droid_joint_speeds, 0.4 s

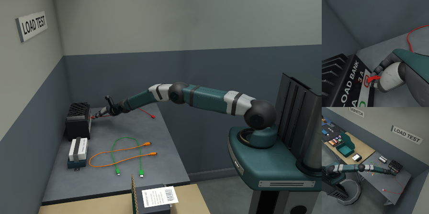R joints 33 82 39 -1 86, 814 -446 58, 89 14 -43, 3 -97 -25, 0, tips 9 38 123, 16 58 126, 6 45 63. Torso joints 663. Base. Camera 425 793 705, 0 -90 -43, -100 0 0

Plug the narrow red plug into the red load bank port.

[0.00, -0.02, 0.03, -0.01, 0.00, 1.00, 0.000, 0.000, 0.000, 0.000, 0.000, 0.000, 0.000, 0.000, 0.000, 0.000, 0.000, 0.000, 0.000]
